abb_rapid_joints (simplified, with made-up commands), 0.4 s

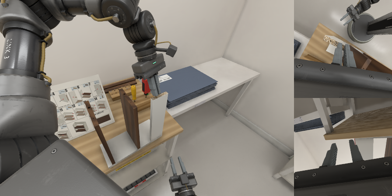R joints 12 18 -82 94 39 -1 19, 415 60 -29, 75 66 -1, -66 75 0, 32. L joints 132 44 -108 120 -63 38 -103, 434 206 343, -5 -34 -94, -99 14 0, 6. Torso joints 783. Base. Head 32 42. Camera 121 46 626, 63 40 -67, 54 -84 0
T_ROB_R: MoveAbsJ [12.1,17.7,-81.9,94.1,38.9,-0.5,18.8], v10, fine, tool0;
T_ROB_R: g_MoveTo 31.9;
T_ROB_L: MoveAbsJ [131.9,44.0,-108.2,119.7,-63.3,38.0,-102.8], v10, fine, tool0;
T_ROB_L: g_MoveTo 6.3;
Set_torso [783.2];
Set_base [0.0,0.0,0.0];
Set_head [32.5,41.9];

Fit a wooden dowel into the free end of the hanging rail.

T_ROB_R: MoveAbsJ [12.2,17.7,-81.9,94.0,38.8,-0.6,18.9], v10, fine, tool0;
T_ROB_L: MoveAbsJ [130.2,44.4,-108.7,120.5,-62.4,35.9,-102.8], v30, fine, tool0;
T_ROB_L: g_MoveTo 0.4;
